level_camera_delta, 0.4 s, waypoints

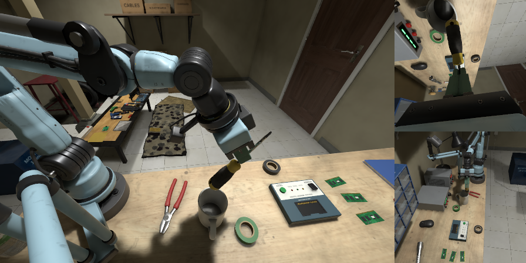R 101 242 213, 49 86 10, -21 0 98, 5. Camera 477, 0 63 77, 100 0 0

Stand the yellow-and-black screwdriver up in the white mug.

R474500468503515483495
